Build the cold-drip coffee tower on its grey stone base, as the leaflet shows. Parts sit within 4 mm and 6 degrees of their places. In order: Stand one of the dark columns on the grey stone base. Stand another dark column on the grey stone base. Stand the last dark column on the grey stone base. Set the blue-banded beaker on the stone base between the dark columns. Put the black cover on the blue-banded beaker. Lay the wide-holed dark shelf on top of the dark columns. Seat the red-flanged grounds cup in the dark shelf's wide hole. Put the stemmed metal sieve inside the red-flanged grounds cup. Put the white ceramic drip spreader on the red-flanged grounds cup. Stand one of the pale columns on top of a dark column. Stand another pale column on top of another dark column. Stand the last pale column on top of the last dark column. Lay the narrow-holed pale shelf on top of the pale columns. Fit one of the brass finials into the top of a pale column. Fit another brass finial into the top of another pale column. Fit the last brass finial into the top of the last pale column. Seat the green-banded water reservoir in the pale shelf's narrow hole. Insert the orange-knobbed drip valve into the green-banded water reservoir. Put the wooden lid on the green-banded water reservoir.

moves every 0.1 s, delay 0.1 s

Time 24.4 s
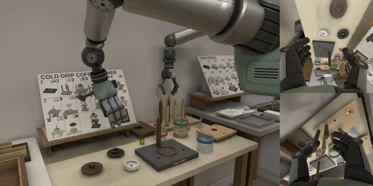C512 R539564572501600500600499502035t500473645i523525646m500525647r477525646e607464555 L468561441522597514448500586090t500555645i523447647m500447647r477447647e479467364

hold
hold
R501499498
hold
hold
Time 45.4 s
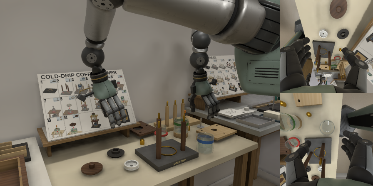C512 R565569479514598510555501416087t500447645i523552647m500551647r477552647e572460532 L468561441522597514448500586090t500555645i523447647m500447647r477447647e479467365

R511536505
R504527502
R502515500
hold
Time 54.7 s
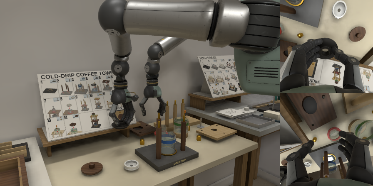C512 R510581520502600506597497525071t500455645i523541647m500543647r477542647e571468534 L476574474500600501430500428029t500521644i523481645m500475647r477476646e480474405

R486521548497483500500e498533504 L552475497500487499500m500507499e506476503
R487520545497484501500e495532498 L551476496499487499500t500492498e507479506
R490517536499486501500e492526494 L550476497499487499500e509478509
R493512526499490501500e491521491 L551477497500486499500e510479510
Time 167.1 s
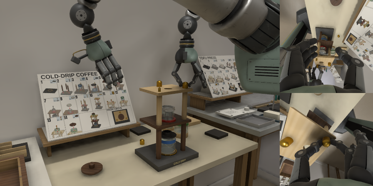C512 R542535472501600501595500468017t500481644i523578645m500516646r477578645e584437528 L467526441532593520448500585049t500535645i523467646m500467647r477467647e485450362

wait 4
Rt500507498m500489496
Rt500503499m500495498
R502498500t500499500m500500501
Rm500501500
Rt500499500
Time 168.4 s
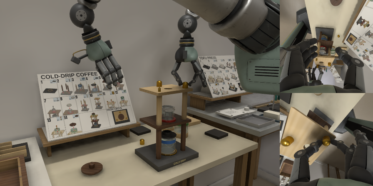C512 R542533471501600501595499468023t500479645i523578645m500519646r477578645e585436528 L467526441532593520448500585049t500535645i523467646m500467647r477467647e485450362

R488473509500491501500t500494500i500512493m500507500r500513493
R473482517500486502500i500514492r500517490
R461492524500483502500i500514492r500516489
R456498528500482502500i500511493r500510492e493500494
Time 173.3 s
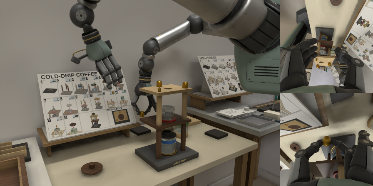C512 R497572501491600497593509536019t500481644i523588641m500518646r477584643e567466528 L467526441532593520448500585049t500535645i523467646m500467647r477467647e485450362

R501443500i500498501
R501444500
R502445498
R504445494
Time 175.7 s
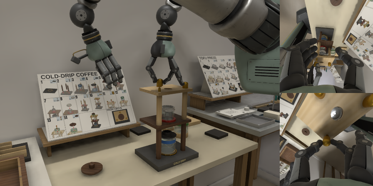C512 R514529454491600502598509485019t500481644i523582644m500518646r477584643e569435506 L467526441532593520448500585049t500535645i523467646m500467647r477467647e485450362

R501503500
R502503500
R502504500
R502505500
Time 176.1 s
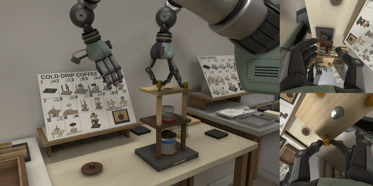C512 R513531454491600502598509485019t500481644i523582644m500518646r477584643e568437506 L467526441532593520448500585049t500535645i523467646m500467647r477467647e485450362

R502505500
R502504500
R502504500
R502505500
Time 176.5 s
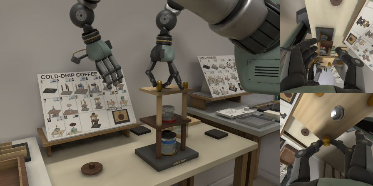C512 R513533454492600502598509485019t500481644i523582644m500518646r477584643e567438507 L467526441532593520448500585049t500535645i523467646m500467647r477467647e485450362

R502504500
R502502500
R502499500
hold
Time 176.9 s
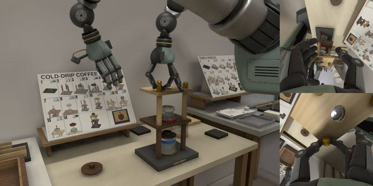C512 R513535454491600502598509485019t500481644i523582644m500517646r477584643e567438507 L467526441532593520448500585049t500535645i523467646m500467647r477467647e485450362

hold
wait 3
Rt500507498i500499500r500505497 Lm500499500r500499500
Rt500503499m500494498r500502499 Lt500504500i500496500m500496500r500496500
R502498500t500500499i500501500m500500501r500499500 Lt500508500i500493500m500492500r500492500
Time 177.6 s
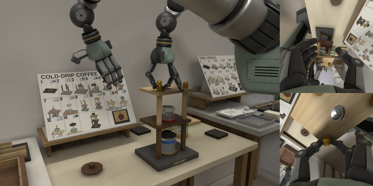C512 R513534454492600502598509485019t500481644i523581644m500517646r477585643e567438507 L467526441532593520448500585050t500535645i523467646m500467647r477467647e485450362

Rt500499500i500501500m500501500r500498501 Lt500510500i500490500m500490500r500490500
Lt500512500i500489500m500489500r500489500
Rt500499500m500501499 Lt500512500i500488500m500489500r500489500
R501498501t500498500i500502499m500502500r500503499 Lt500512500i500488500m500488500r500488500
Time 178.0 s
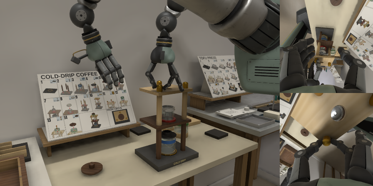C512 R514534454492600502598509485022t500480645i523582644m500519647r477584643e567438507 L467526441532593520448500585069t500544645i523457646m500457647r477457647e485450362

R501490501t500494500i500506497m500505500r500505497 Lt500509500
R503481502t500498500i500510494m500502500r500509494 Lt500506500
R507476508499502500500t500496500i500512492m500504500r500510493
R512476517498503500500t500494500i500509493m500506500r500507495
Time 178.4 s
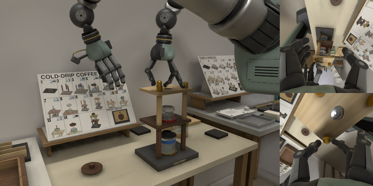C512 R514530454491600502598509485029t500476645i523588640m500523647r477588640e568436507 L467526441532593520448500585091t500555645i523446647m500446647r477446647e485450362

R519485530496505501500t500490500m500509500r500505496
R525496541494507501500i500504497m500508500r500504496
R528501546493508501500t500494500i500505496
R528501546493508501500i500504497r500505496e540511549
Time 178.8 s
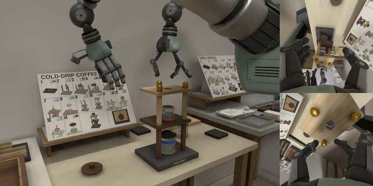C512 R521524465490599497597509477044t500468645i523594636m500530647r477595635e579435522 L467526441532593520448500585093t500556645i523446646m500446647r477446647e485450363

R529501545493507500500i500504497r500505496e544512545
R529501545494507500500i500504496e547515542
R529502545494508501500r500504496e550518539
R528501545494508501500i500504496r500504497e552519534
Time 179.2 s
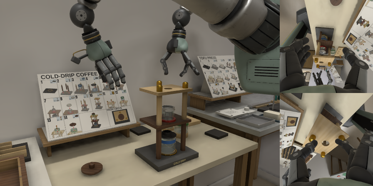C512 R533525485488599488593507465049t500466645i523598633m500533647r477599632e599441542 L467526441532593520448500585093t500556645i523446646m500446647r477446647e485450362

R528501547493508500500i500502498e554521529
R528502547493507500500i500505496e554522523
R528502546494507500500
R528501544494508501500i500506494
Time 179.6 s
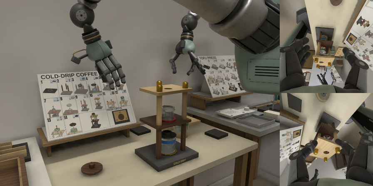C512 R546525504484597479589504454049t500466645i523597634m500533647r477602629e624450554 L467526441532593520448500585093t500556645i523446646m500446647r477446647e485450362

R528501543494508501500i500503497
R526501541495507500500i500503497
R521501533496506500500
R514500523497504500500 L501500501
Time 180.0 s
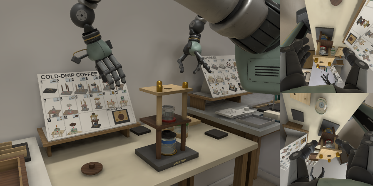C512 R558526523480594473583501444049t500466645i523600632m500533647r477602629e646461557 L468526441532593520448500585093t500556645i523446646m500446647r477446647e485450362

R507500512 L502503511
L504507523500499500500
R500500499500500500500 L506511536
L507513545500499501500
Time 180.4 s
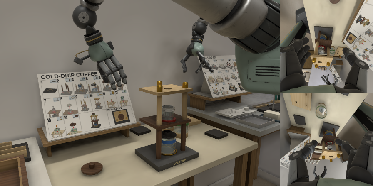C512 R562526529479593470581500441049t500466645i523601631m500533647r477602629e652464557 L469528447532593520447500585093t500556645i523446646m500446647r477446647e484450367

L509514550500498501500
R502499499 L510514551
L509514549500498500500
L509515549
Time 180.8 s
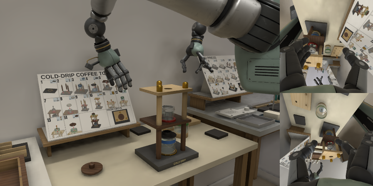C512 R562527529479593470581500441049t500466645i523601631m500533647r477602629e652465557 L473534468532593520446501584093t500556645i523446646m500446647r477446647e481453384

L510515549501498501500
L512515549501498501500
L516516547500498501500
L521517546500498501500
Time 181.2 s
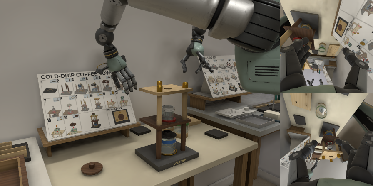C512 R562526529479593470581500441049t500466645i523601631m500533647r477602629e652465557 L478541489531593520444501583093t500556645i523446646m500446647r477446647e483458404

L526517541501498501500
L533517537501498501500e511512532
Re498496499 L538517532501498501500
L541516526500497501500
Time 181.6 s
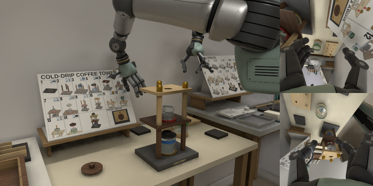C512 R562527529479593470581500441049t500466645i523601631m500533647r477602629e652465557 L490549508530593521442500581093t500556645i523446646m500446647r477446647e488464420

L546516520500497500500
L548516516500498500500
L549516514500498500500
L550515512500498501500
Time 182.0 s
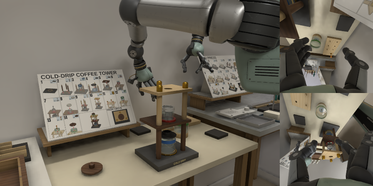C512 R562526529479593470581500441049t500466645i523601631m500533647r477602629e652464557 L509556518528594521439501579093t500556645i523446646m500446647r477446647e492469428

L550514511501498501500
L551515511500498500500
L550515511500498500500
L548518511500498500500
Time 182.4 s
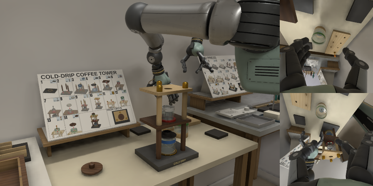C512 R562526529479593470581500441049t500466645i523601631m500533647r477602629e652464557 L531563523527594522436500577093t500556645i523446646m500446647r477445647e496475436

L541526509500498500500
L531533507
L518533503
L506526500
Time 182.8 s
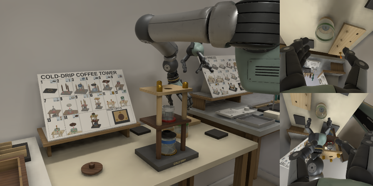C512 R562527529479593470581500441049t500466645i523601631m500533647r477602629e652464557 L550576527526594522434501575093t500556645i523446646m500446647r477445647e505485445

L501514498
hold
hold
hold
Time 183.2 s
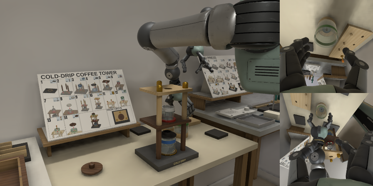C512 R562526529479593470581500441049t500466645i523601631m500533647r477602629e652464557 L550582527526594522434501575093t500556645i523446646m500446647r477445647e505488446

hold
hold
R499498498
R499498497 L499499498
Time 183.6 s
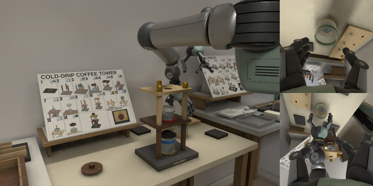C512 R562526529479593470581500441049t500466645i523601631m500533647r477602629e652464557 L551582527526594522434501575093t500556645i523446646m500446647r477445647e505488446

hold
hold
hold
L501507498e503502502
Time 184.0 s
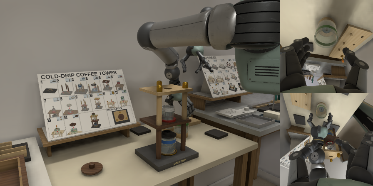C512 R562526529479593470581500441049t500466645i523601631m500533647r477602629e652463557 L550582527526594522434501575093t500556645i523446646m500446647r477445647e505488445

R500499498 L502515497t500497500i500502500m500501500r500501500
L502520498501499500500i500501500m500500499
L500521498t500493500i500503500m500502500r500502500
L500518498t500497500i500503500m500502500r500502500
